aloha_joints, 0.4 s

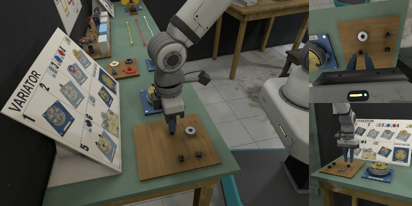R joints -19 26 107 0 48 7, 535 162 45, -1 0 -100, -21 98 0, 24. Torso joints 435. Camera 531 534 451, 9 -75 -66, -100 -4 -9
[-0.329, 0.446, 1.871, 0.001, 0.835, 0.117, 0.22, 0.435]

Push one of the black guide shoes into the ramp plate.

[-0.330, 0.444, 1.880, 0.006, 0.820, 0.123, 0.22, 0.435]
